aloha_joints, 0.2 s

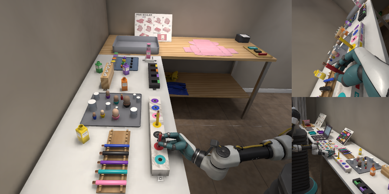R joints -25 19 113 104 45 6, 394 -371 70, 100 -1 0, -1 -100 -3, 8, tips 15 35 124, 24 57 126, 6 58 125, -10 43 56, -22 42 51. Torso joints 375. Base. Camera 479 109 620, -3 -82 -57, -100 1 3
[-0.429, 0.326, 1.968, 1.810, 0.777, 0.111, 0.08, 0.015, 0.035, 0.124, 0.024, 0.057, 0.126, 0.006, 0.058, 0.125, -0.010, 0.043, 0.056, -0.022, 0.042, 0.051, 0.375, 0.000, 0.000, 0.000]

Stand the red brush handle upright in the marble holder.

[-0.429, 0.326, 1.967, 1.810, 0.777, 0.111, 0.08, 0.015, 0.034, 0.124, 0.024, 0.058, 0.126, 0.006, 0.059, 0.125, -0.011, 0.043, 0.056, -0.021, 0.042, 0.051, 0.375, 0.000, 0.000, 0.000]
